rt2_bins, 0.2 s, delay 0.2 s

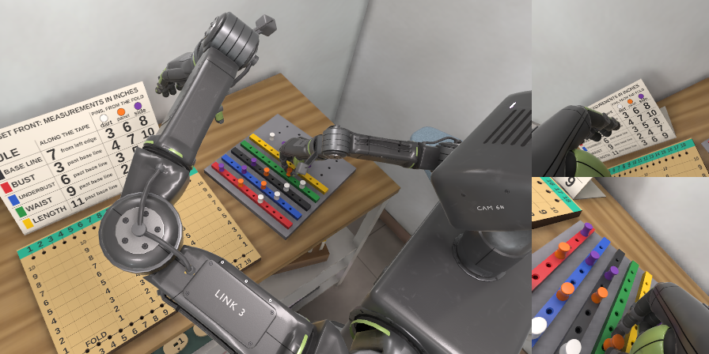R 474 -244 55, 0 -1 -100, 100 -1 0, 1, tips 15 35 123, 17 57 125, 7 45 63, -10 43 55, -22 42 51. L 555 3 430, 0 0 -100, -100 0 0, 96, tips 15 12 123, 21 -106 124, 4 -106 125, -13 -107 122, -28 -104 102. Base. Camera 98 374 988, 35 -48 -81, -74 -67 7

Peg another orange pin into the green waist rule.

0 128 127 125 128 128 128 255 128 128 128 128 128 128 128 128 128 128 128 128 128 128 128 128 128 128 128 128 128 0 128 128 128 128 128 128 128 128 128 128 128 128 128 128 128 128 128 128
